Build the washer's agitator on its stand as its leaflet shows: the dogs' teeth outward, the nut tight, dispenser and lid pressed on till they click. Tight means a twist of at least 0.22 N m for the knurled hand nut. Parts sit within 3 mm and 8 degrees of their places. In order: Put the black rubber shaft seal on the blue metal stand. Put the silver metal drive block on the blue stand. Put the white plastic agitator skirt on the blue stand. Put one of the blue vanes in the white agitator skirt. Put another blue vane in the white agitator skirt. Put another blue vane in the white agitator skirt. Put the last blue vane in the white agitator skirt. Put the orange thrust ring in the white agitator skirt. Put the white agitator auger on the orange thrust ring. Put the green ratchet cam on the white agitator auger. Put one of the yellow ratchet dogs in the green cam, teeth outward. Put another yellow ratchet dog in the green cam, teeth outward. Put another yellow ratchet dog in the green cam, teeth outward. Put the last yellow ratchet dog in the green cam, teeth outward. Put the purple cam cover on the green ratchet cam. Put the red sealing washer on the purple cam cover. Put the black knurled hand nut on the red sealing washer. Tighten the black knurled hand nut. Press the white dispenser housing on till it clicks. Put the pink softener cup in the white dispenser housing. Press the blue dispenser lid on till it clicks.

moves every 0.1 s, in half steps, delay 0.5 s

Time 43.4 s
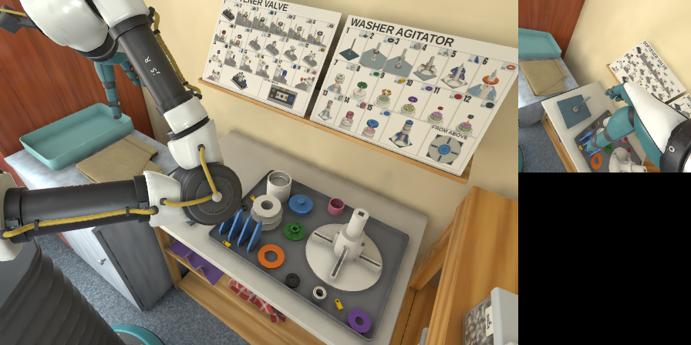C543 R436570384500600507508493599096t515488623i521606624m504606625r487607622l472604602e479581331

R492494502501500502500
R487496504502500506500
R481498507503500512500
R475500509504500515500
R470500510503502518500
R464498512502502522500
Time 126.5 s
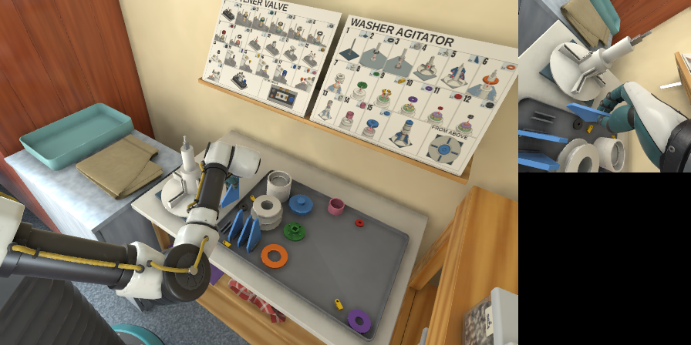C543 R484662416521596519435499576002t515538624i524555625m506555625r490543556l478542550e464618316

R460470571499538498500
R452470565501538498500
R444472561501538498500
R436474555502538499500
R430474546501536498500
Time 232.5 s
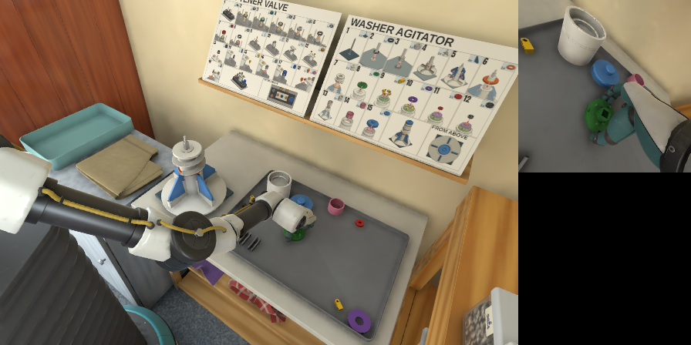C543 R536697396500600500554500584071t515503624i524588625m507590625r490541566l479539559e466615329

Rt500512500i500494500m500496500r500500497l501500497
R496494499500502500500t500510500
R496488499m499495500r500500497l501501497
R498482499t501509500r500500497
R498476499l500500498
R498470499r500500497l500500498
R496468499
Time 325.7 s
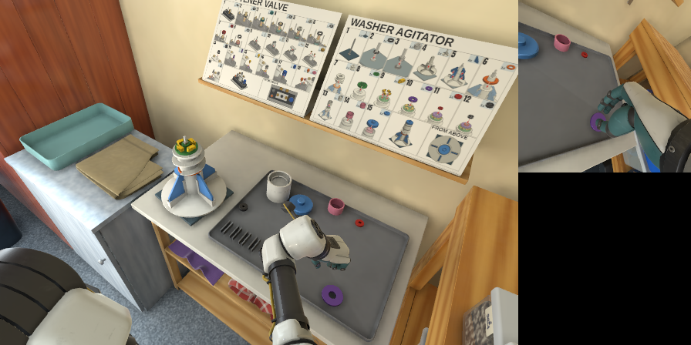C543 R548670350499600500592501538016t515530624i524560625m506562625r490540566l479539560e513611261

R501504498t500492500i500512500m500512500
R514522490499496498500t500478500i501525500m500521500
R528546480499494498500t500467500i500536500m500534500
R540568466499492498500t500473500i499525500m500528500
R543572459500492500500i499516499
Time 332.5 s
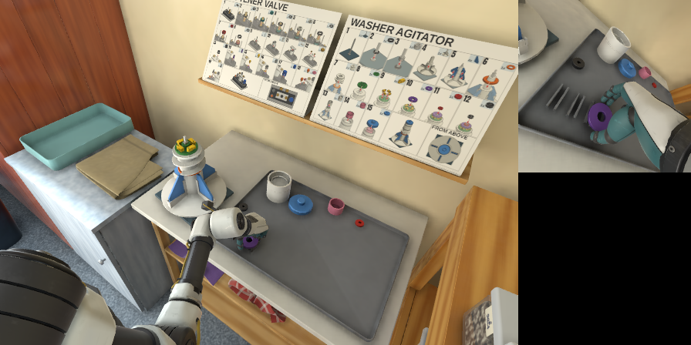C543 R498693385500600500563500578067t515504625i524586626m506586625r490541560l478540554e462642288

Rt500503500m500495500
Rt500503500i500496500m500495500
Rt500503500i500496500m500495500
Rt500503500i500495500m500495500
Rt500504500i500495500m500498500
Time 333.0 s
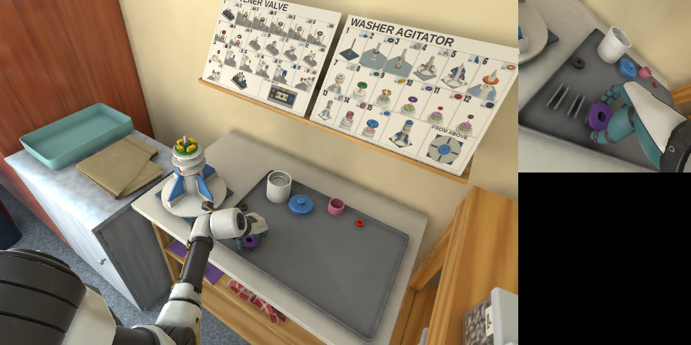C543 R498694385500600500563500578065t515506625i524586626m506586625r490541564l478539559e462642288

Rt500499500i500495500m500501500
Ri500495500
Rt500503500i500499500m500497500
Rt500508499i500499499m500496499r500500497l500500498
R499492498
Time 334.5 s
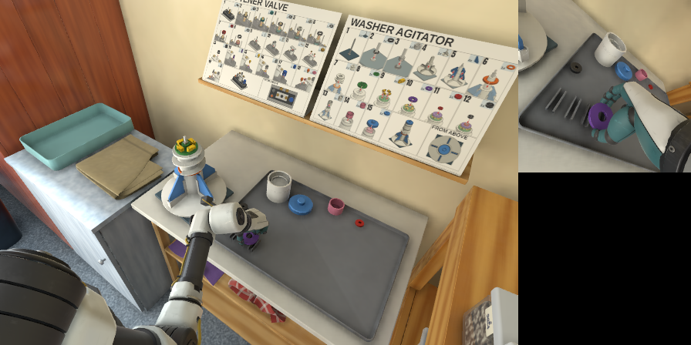C543 R498687385500600500563500578054t515510624i524578625m506579625r490540560l479540555e462642288

R473458522500486500500t500510500r499501498l500500499
R460436536500480500500i499495499m500494499l500501498
R452424544500474500500r500501498
R447414550500470500500
R447416550500470500500
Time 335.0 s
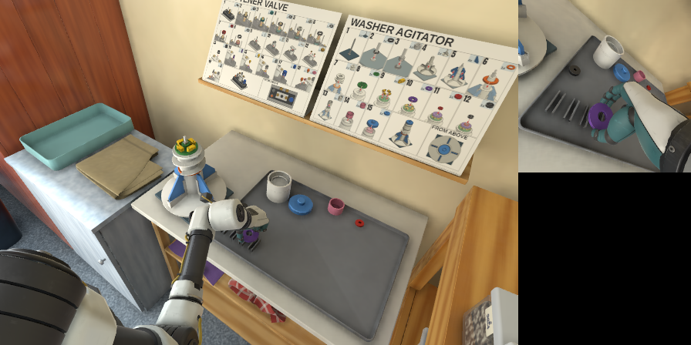C543 R498685385500600500563500578054t516510624i524578626m506578625r490541560l479541553e463642288

R447416550500472500500
R447418550500472500500
R446418550500470500500
R444422551500470500500
R444424553500472500500m500495499r500501499
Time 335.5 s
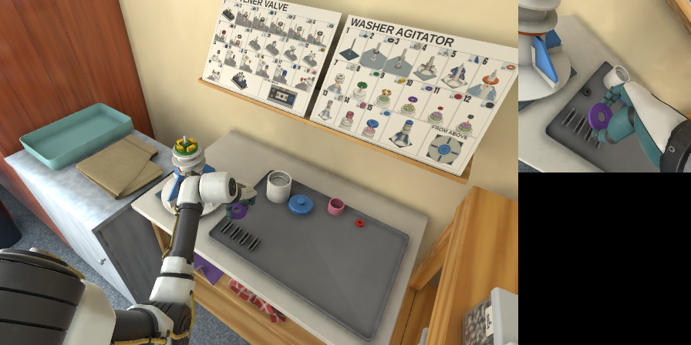C543 R487667396500600500544500590053t515510624i523577625m506578625r490542557l478542551e458640298

R443424555501472502500
R439428556501472502500
R439432556500472500500
R434438560500472500500
R432444561502472499500
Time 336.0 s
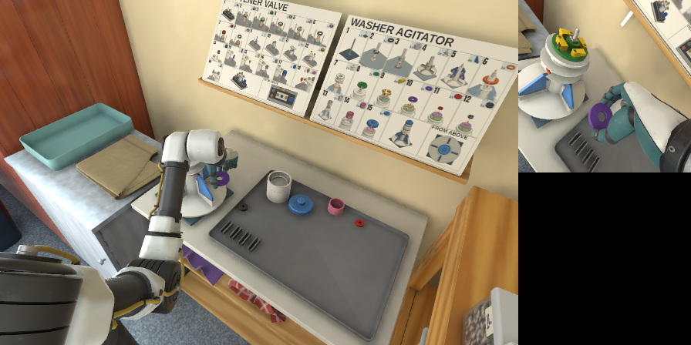C543 R474648408500600500521500598053t515510624i523577625m506578625r490542557l478542551e451633316

R431454559502474499500
R438468553502478499500
R456494535501484502500
R479516514
R492516502502498499500
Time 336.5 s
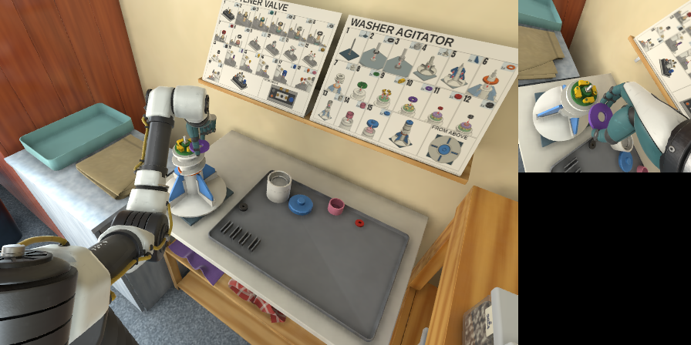C543 R457629426500600499492501600053t515510624i523577625m506578625r490543556l478542551e444619334

hold
hold
hold
hold
R497498497
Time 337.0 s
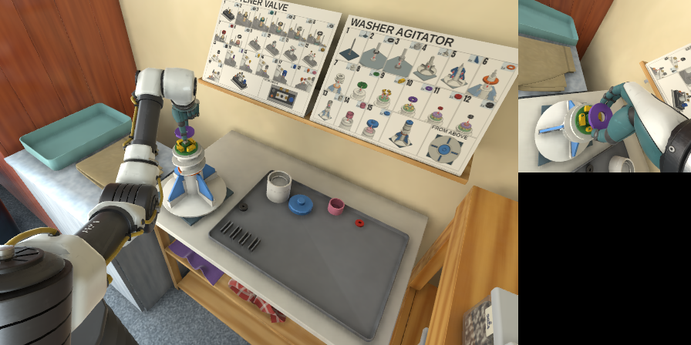C543 R445627436500600499477501597053t515510624i523577625m506578625r490543556l478542551e439608342

hold
hold
hold
R498500499501500502500
R496506501
R498516501
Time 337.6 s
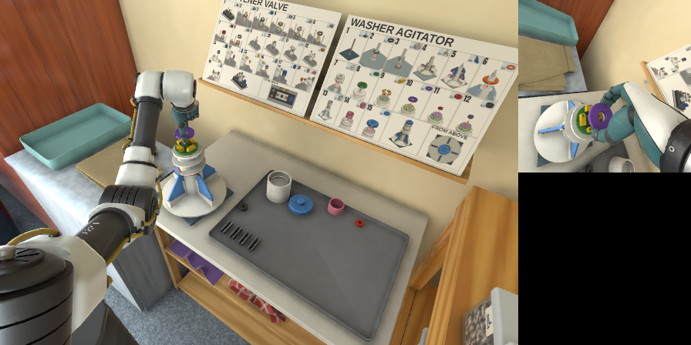C543 R445627436500600500477500597053t515510624i523577625m506578625r490543556l478542551e439609342

R498522499
R497524497
R497520497t499510499i500496500
R497514497
R498508499
R498504499
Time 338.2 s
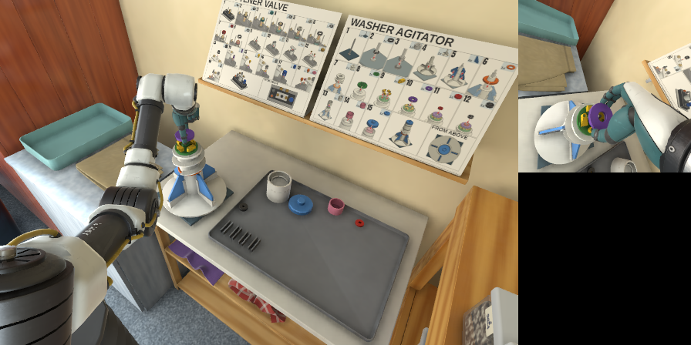C543 R445630436499600500477500597053t515510624i523577625m506578625r490543556l478542551e439609341

R498504499
hold
hold
hold
Rt500505500i500498500m500497500
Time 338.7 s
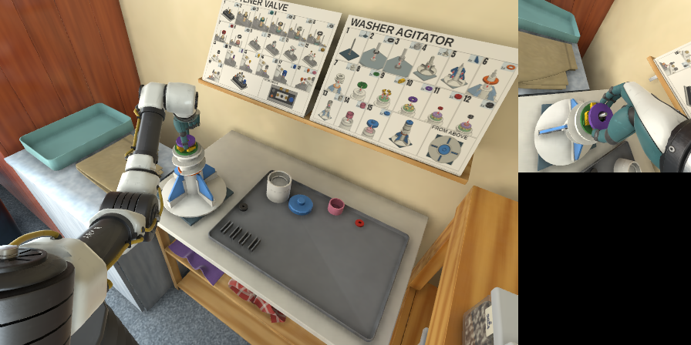C543 R445635436499600500477500597053t514510624i524577626m506578625r490543556l478542551e439611340

Rt501500500i500499500m500499500
Rt500498500i500502500m500502500
Rt500496500i500504500m500504500
Rt500491500i500513500m500511500r500499502l500499501
Rt500493500m500510500r500498505l500498504
Rt500498500i500507499r500499504l500499503
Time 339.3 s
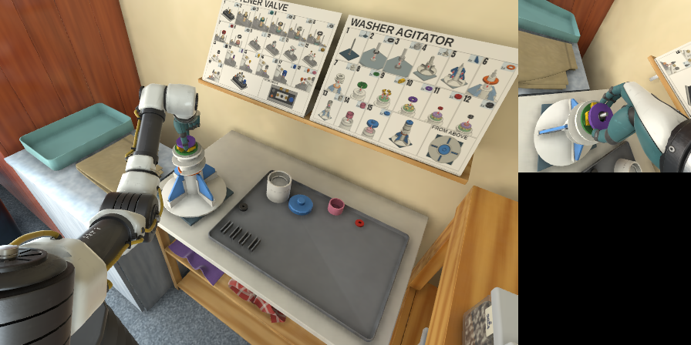C543 R445636437499600500477500597053t514510624i524577626m506578625r490543556l478542551e439611339

Rt500502500r500497504l501499505
R498490499r500498504l501499504
R498480499
R498462499m500499500l500500502
R498446499r500500502l500500502
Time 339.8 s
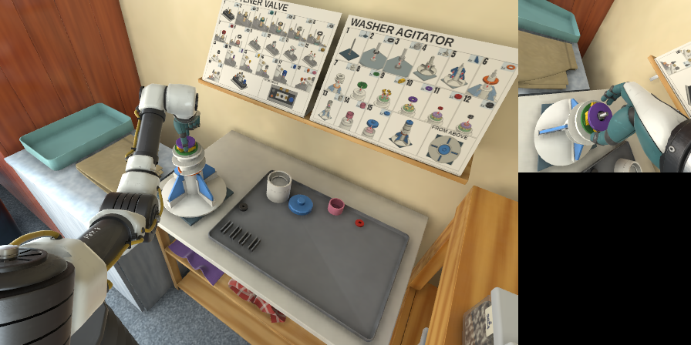C543 R445636436499600500477500597071t515502624i524588626m506588626r490542558l478541553e439612339

R497448497
R497472497r500501501
Rr500501501
hold
hold
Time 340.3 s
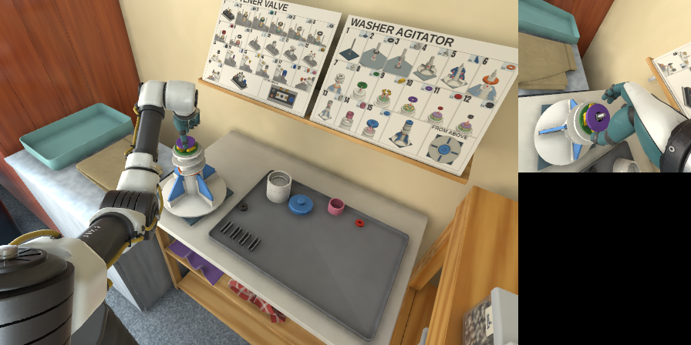C543 R445632437499600500477500597071t515504624i524589625m506590626r490540564l479539558e439610340

R516490483500506500500t500512500i500487500m500488499
R537484463500514500500
R557480445500520500500t500512500i500487500m500488500
R571480433500526500500t500504500i500495500m500495500
R576486429499528498500t500503500i500497500m500496500
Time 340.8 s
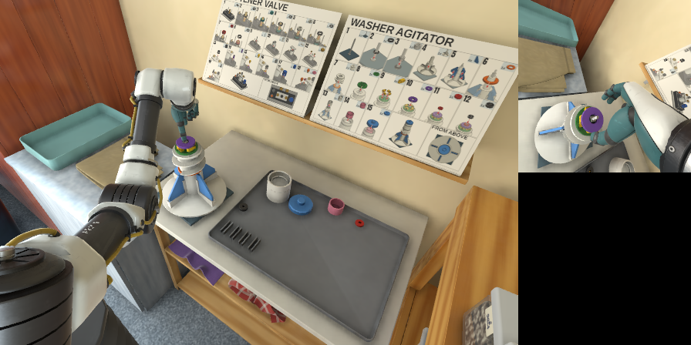C543 R445626436499600500477500597071t515504624i524589625m506589626r490540566l479539560e439608342

R579494426498528499500t500503500m500498500
R577506427498528501500t501500500i500501500m500500501
R576516429498528501500t501504500i499498500m500498500r500500499l500500499
R576524429498528499500t501500500i500501500m500499500r499500500l500500499
R576528429499528498500t500505499i500498500m500497499r500500499
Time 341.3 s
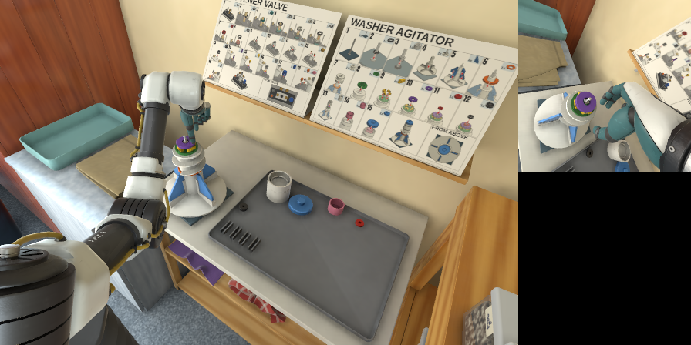C543 R456622426499600501491499600045t515516624i524575625m506576625r490540566l479539560e444615337

R572534432500528500500t500501500i500500501m500501500r500500501l500500501
R572538432500528500500m500501500
R571542433498528501500
R569544435498528499500i500500499
R567546436499528498500
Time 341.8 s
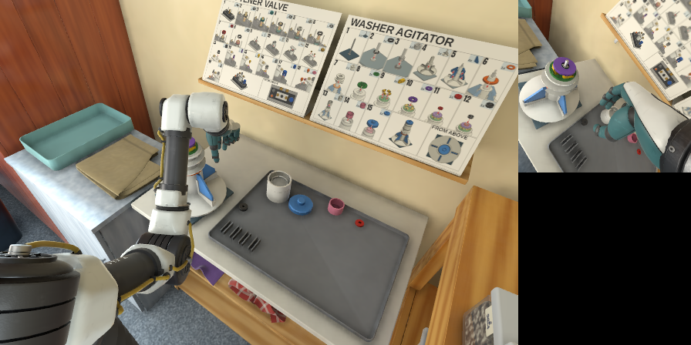C543 R476625409499600500515500599040t515519624i524574625m506574625r490540566l479539559e458627324

R567548436500528500500
R567548436500528500500
R568548438500528500500
R563548441500526500500
R556542447499524498500
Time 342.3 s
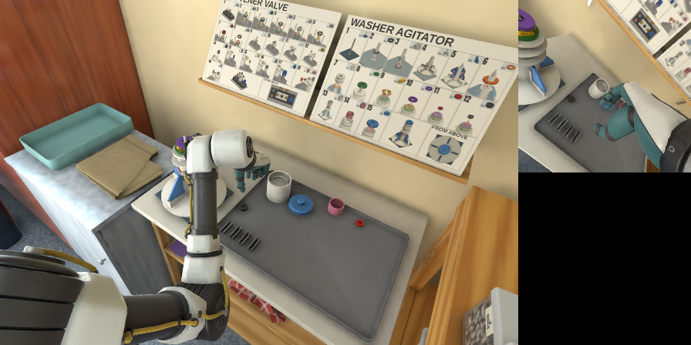C543 R498637389500600500542500591039t515520624i524573626m506574625r490540567l478539560e477634302

R545534459499520498500
R531524471500514500500
R515512486
R503502495
hold
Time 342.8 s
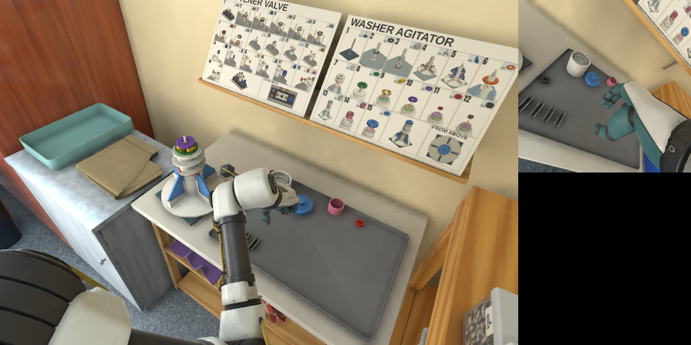C543 R516651372499600500564500577039t515520624i524574625m506574625r490540567l478539560e497628277

hold
hold
hold
R499498502
hold
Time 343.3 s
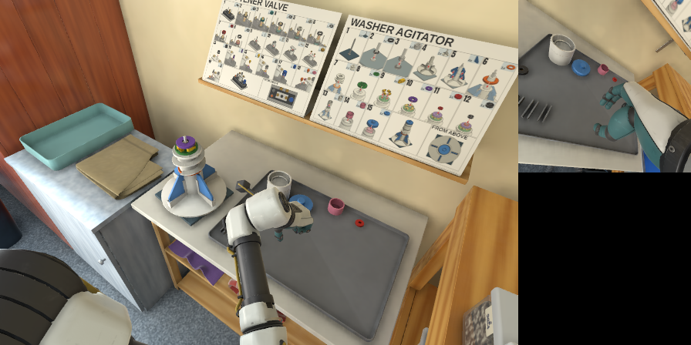C543 R524657365499600500572500570039t515520624i524574625m506574625r490540567l478539560e504622268

R499498502
hold
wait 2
B502499503
B510496512
B520492525
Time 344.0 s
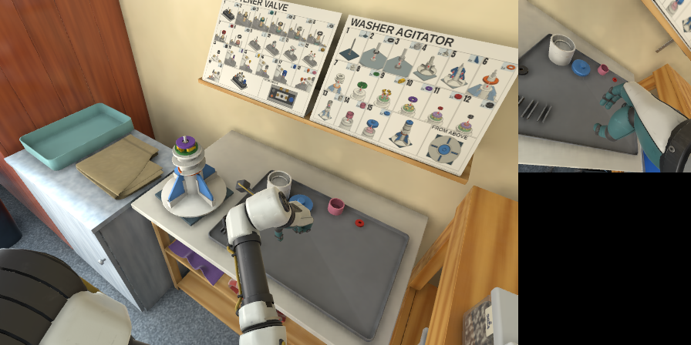C543 R524657366500600500572500570039t515520624i524574625m506574625r490540567l478539560e504622268

B530488537
B537486546
B543484554
B546483557
B546483557
B543485553
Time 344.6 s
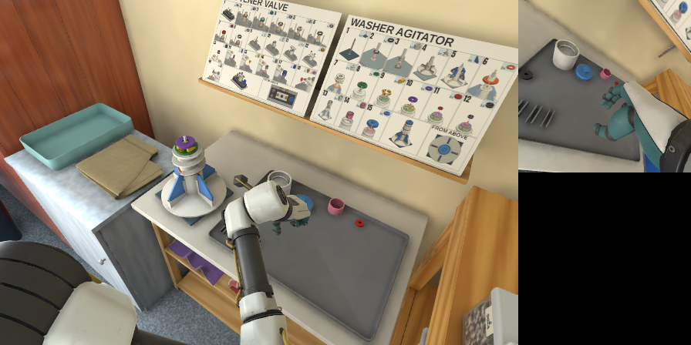C543 R522656373500600501569499573039t515520624i524574625m506574625r490540567l478539560e506622276

B537487546
B528489536
B519492525
B509496512
hold
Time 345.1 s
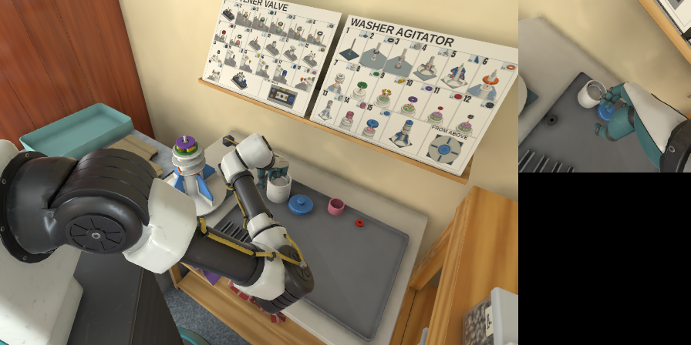C543 R510657419499600500553500585039t515520624i524574625m506574625r490540567l478539560e513622319

hold
hold
hold
hold
hold
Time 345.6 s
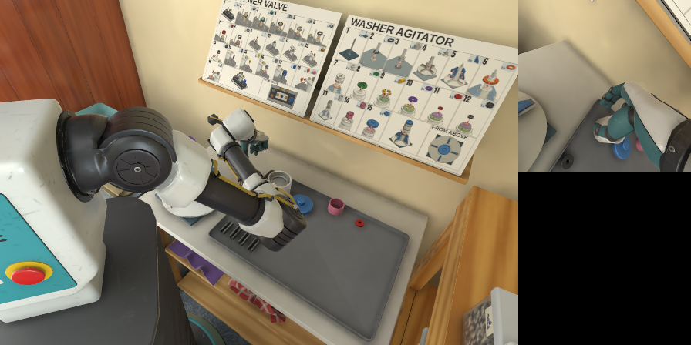C543 R497657445500600500543500590039t515520624i524574625m506574625r490540567l478539560e513622345

hold
hold
R521504500500506500500
R547514506500514500500
R574522504500522500500
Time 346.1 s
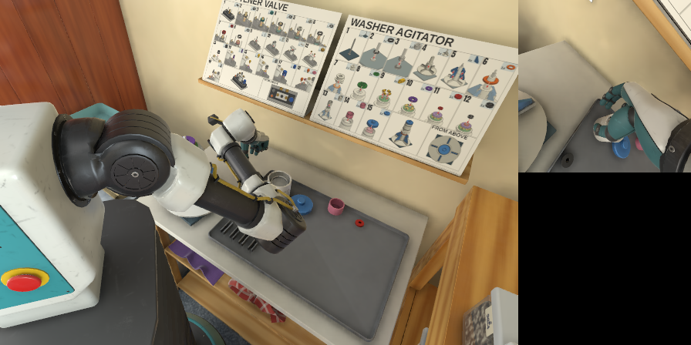C543 R498657444500600500543500590039t515520624i524574625m506574625r490540567l478539560e513622345

R592526501500526500500
R600524493500528500500
R598520487500528500500
R598518481501528498500
R597518475501528498500
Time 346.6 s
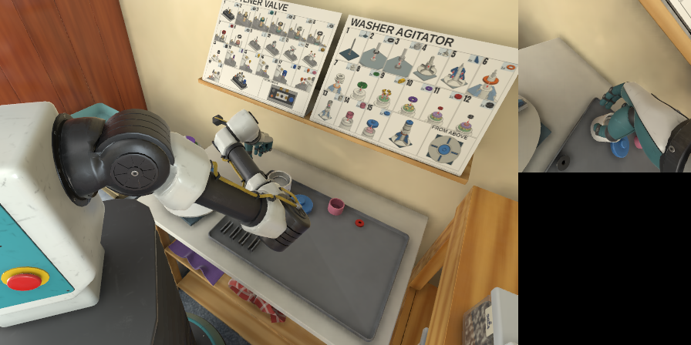C543 R503658444499600500547500588039t515520624i524574625m506574625r490540567l478539560e515620345

R597518469499528498500
R596518465500528500500
R595520459500528500500
R592520456499528498500
R591520454499528498500
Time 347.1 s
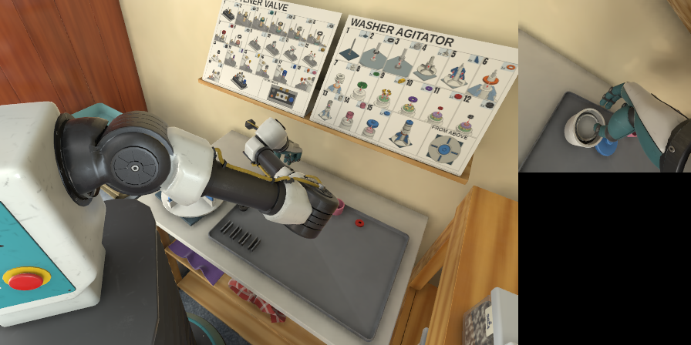C543 R526665443499600500566501575039t515520624i524574625m506574625r490540567l478539560e527605344

R588520451500528500500
R585522447500528500500
R584526443499528498500
R579528441499528498500
R577530439499528498500
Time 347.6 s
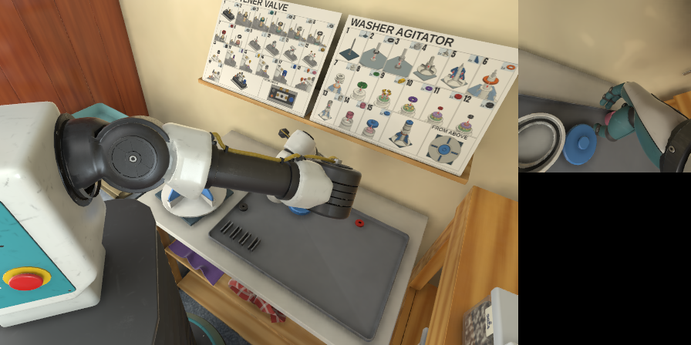C543 R555672433500600500585500553039t515520624i524574625m506574625r490540567l478539560e534591344

R571532441499528498500
R560532446500524500500
R546524456500518500500
R533516468499514498500
R516506483
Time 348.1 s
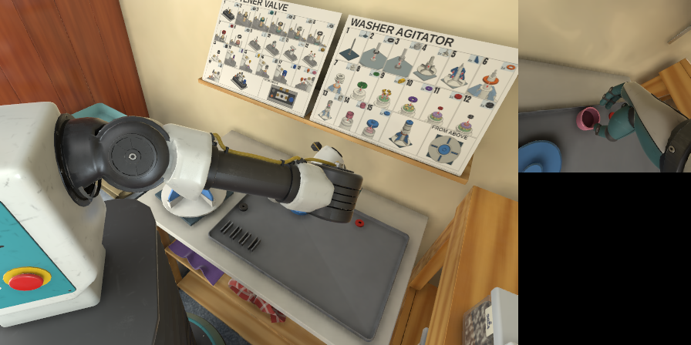C543 R579680419500600500595500530039t515520624i524574625m506574625r490540567l478539560e534592341

hold
hold
hold
hold
R496496499500502500500
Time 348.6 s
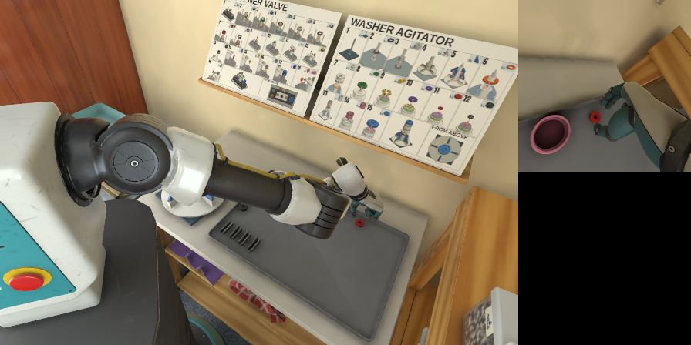C543 R595688406499600500599501510039t515520624i524574625m506574625r490540567l478539560e529603341

R493494498
hold
R496492499
hold
hold
R499514502
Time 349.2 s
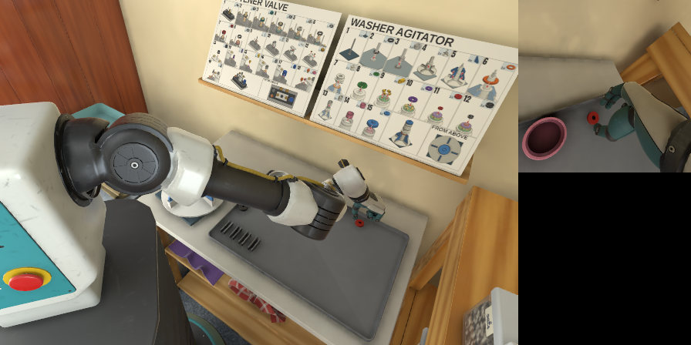C543 R595689405500600500600500509039t515520624i524574625m506574625r490540567l478539560e528604342

R499532504
R495534504
R494522502499498498500
R496512499
R495508497
hold
